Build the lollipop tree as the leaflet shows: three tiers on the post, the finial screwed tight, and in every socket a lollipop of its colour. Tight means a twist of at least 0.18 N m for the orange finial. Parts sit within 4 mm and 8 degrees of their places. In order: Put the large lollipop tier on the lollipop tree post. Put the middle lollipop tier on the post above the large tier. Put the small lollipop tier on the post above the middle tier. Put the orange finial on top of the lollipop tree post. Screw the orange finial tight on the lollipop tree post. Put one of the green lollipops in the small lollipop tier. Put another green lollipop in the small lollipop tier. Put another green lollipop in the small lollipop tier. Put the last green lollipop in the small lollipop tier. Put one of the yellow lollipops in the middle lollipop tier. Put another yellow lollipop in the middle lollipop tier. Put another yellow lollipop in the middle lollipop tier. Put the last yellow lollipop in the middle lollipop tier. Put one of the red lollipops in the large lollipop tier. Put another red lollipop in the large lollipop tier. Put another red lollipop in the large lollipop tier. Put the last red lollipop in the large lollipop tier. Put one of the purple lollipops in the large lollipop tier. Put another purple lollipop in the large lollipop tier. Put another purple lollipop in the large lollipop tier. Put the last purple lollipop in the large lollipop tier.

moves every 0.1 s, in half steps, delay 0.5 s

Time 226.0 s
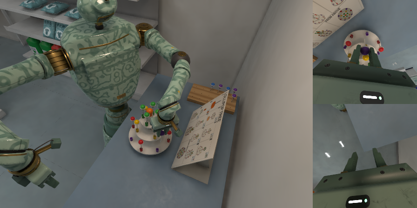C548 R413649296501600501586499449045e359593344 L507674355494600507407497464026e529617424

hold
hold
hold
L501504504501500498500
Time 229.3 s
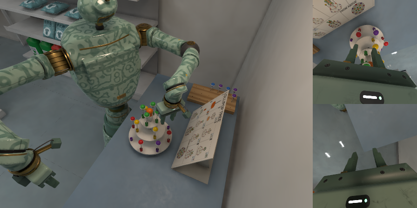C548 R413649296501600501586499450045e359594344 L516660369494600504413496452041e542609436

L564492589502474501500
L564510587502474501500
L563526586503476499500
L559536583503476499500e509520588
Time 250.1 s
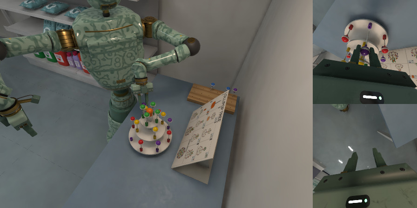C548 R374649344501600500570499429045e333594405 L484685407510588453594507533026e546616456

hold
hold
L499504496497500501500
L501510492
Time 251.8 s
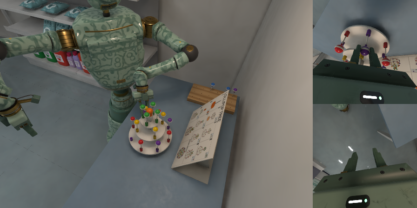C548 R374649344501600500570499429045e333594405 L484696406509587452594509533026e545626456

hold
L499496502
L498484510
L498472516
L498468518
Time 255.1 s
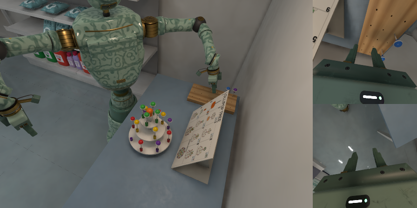C548 R374649344501600500570499429045e333594405 L597688451529595488532502595041e566617526

L579506528500490500500
L550518516500494500500
L524522504
L507514498
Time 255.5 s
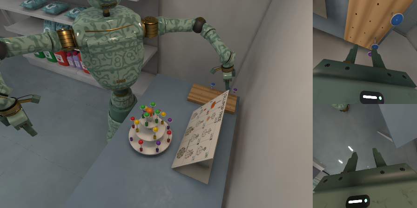C548 R374649345501600500570499429045e333594405 L619689460528596493521501598041e566617524

L501504498
hold
hold
hold
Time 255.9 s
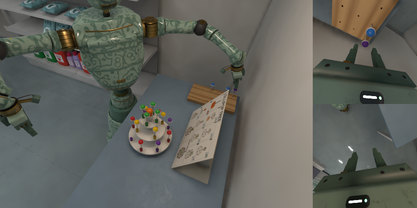C548 R374649345501600500570499429045e333594405 L633691465527596495515501599041e567618516

Le499508504
hold
L501498503e499514504
Le499516504
hold
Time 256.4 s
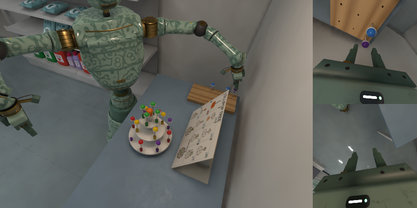C548 R374649344501600500570499429045e333594405 L634693465528596495515501599041e567618515

L500498500e499514502
L500496500e499518504
hold
hold
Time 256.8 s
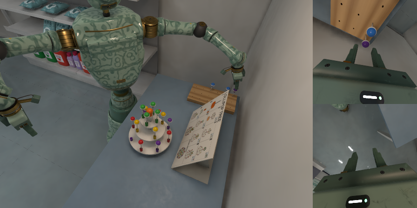C548 R374649344501600500570499429045e333594405 L634693465527596495515501599041e567620515

L500500500
L500510500
L501522503
L506536500503500499500
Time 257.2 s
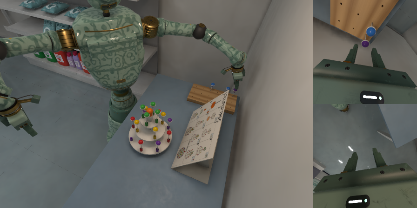C548 R374649344501600500570499429045e333594405 L634693465527596495515501599041e567624516

L511544500
L509538499
L506524500
L504510501
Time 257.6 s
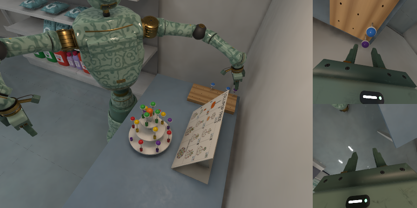C548 R374649344501600500570499429045e333594405 L634694465527596495515501599041e567624516

hold
hold
L500500500500500500482
hold
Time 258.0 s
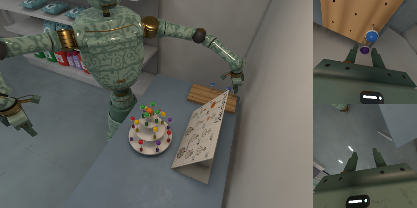C548 R374649344501600500570499429045e333594405 L636702465528596496515499599041e566628511

hold
hold
L500496500
L500484500
L500466500
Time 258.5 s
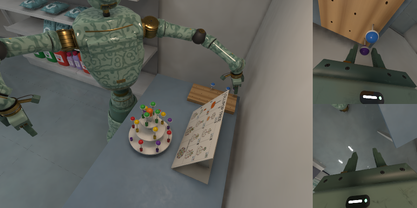C548 R374649344501600500570499429045e333594405 L636703465528596496515499599032e566629510

L501438498
L504414495
L509400488
L509396480
L502396471
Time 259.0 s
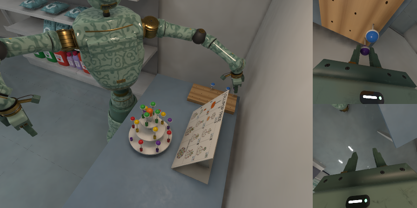C548 R374649344501600500570499429045e333594405 L636703465528596497515499599026e566628511

L487398466500500500500
L471404462
L457410459
L445418457
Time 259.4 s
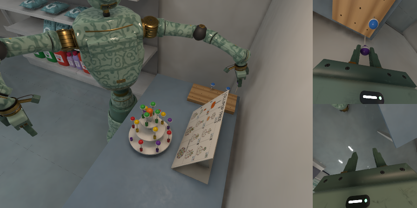C548 R374649345501600500570499429045e333594405 L637685463528596496515500599026e567623512

L436424454e500474489
L428432453e501472485
L421438453501502503500
L414446454
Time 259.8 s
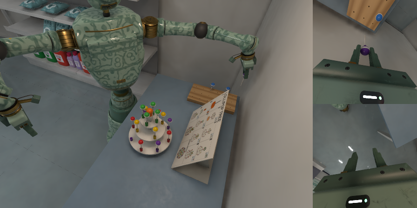C548 R374649344501600500570499429045e333594405 L635663456528596496515500599026e567618509

L413450454501500503500
L411454451
L411458447503500503500
L410462444
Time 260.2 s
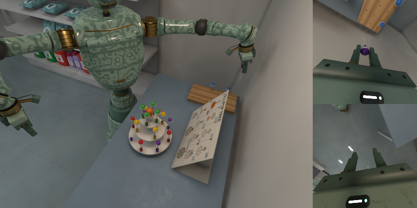C548 R374649344501600500570499429045e333593405 L621646446528596496515500599026e567612507

L410466444
L410468442
L411470440501500503500
L411472440501502503500
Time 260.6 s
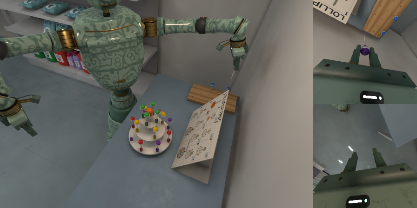C548 R374649345501600500570499429045e333594405 L603634435528596496515500599026e567608502

L411474440e469456444
L412476438501500503500e462454442
L412476438e454452439
L412478437e450458439
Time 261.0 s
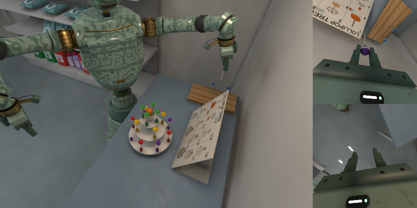C548 R374649344501600500570499429045e333594405 L584627423527596497515499599026e564601492

L412480438499502502500
L411484440
L410488442
L407492445499500502500
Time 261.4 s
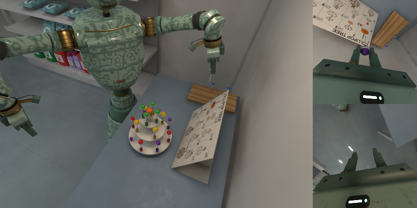C548 R374649344501600500570499429045e333594405 L565621409526596498515498599026e557591479

L404496448
L402502452500500500500
L403510457e430506447
L400520464499502502500
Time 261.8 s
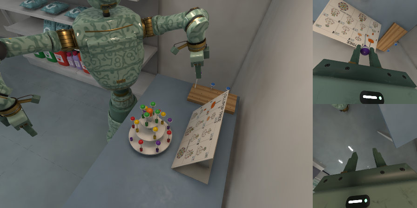C548 R374649344501600500570499429045e333594405 L545616395526597498516498599026e545583465

L400528470
L401536479500500500500
L403544486
L406552490501500503500
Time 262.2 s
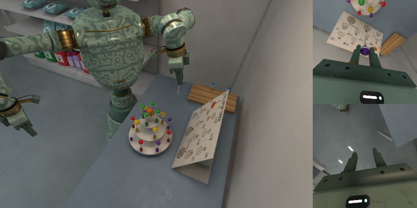C548 R374649344501600500570499429045e333594405 L524615383525597498515498599026e529580453

L410558491
L416564491
L421570491
L429578491
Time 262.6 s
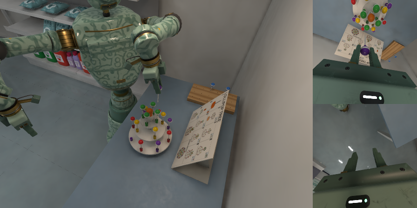C548 R374649344501600500570499429045e333594405 L505620377525597498516498599026e515583444

L439588493
L455596495
L469602497
L485606499499500502500
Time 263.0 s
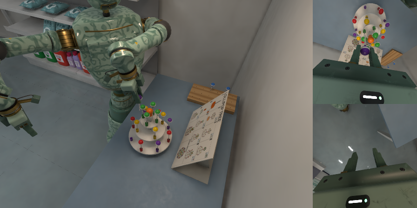C548 R374649344501600500570499429045e333594405 L482635374524597499516497599026e504589438

L498606499
L508604501
L512596502
L510572502
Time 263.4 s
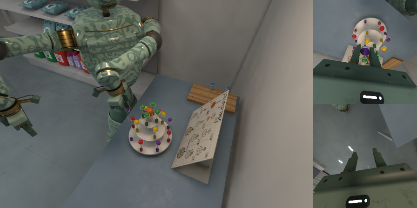C548 R374649344501600500570499429045e333594405 L469654372525597498516498599026e495599434

L504544501500500500500
L501520503
hold
hold
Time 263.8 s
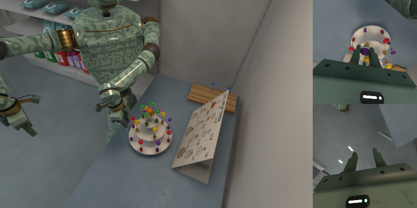C548 R374649344501600500570499429045e333594405 L467677371524597499516497599026e494613432

L500498500
hold
hold
L503502497503498499500
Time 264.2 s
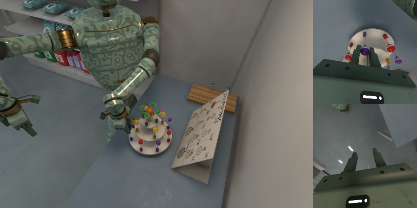C548 R374649344501600500570499429045e333594405 L468689372524597499516497599026e494620432

L506504496503498497500
L505510498
L502514501
L499518502
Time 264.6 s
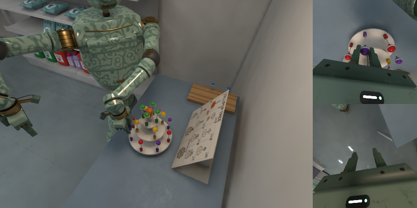C548 R374649344501600500570499429045e333594405 L468689372524597498516497599026e494620432

L499518502
L500518500
L500514500
hold
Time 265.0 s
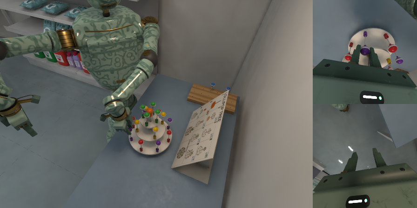C548 R374649344501600500570499429045e333594405 L469690371525597500515496599026e491621432

hold
L500500500
hold
hold
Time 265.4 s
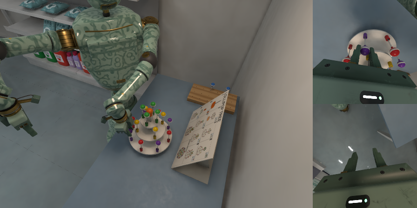C548 R374649344501600500570499429045e333594405 L469694371526597500516496599026e490624432

L499500502500500500516
hold
hold
hold
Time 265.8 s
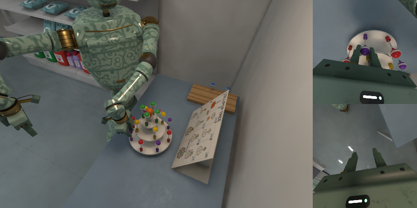C548 R374649344501600500570499429045e333594405 L469695371526597500516496599026e489625433

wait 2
L500496500
L497484501
L493468502
L486444503
L477422505
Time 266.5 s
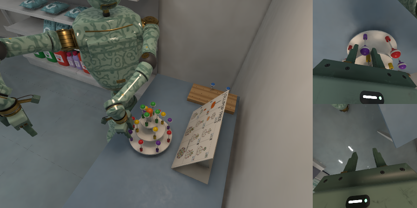C548 R374649344501600500570499429045e333594405 L469695371526597500516496599042e489625433

L473410509
L471408515
L473410516
L474418514502502501500
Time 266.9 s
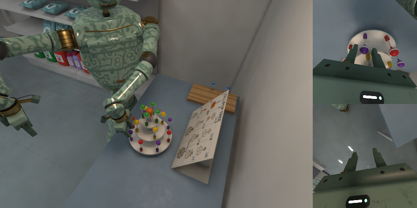C548 R374649344501600500570499429045e333594405 L468692371526597500516496599042e490623432

L479438512
L487460508
L494480504
hold
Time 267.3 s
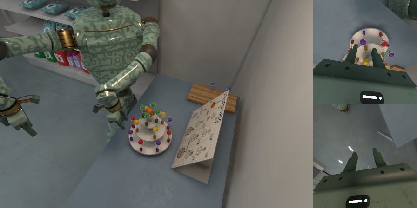C548 R374649344501600500570499429045e333594405 L463673373525597500515496599042e490612432

hold
hold
hold
hold
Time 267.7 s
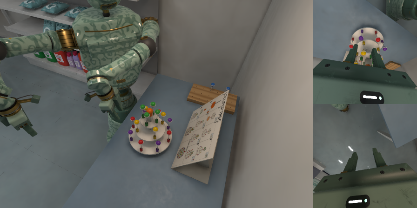C548 R374649344501600500570499429045e333594405 L458660375525597500516496599042e488604433

hold
hold
hold
hold
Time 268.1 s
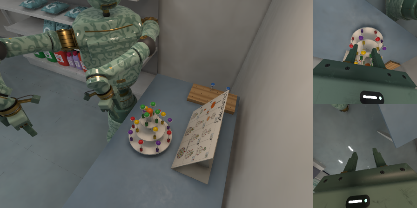C548 R374649344501600500570499429045e333594405 L458659375525597500516495599042e488603433

hold
hold
hold
hold
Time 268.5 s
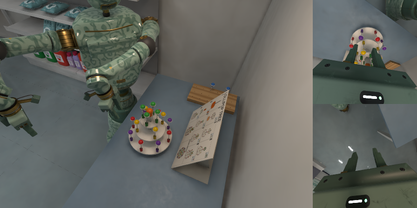C548 R374649344501600500570499429045e333594405 L458659375525597500516495599042e488603433

done
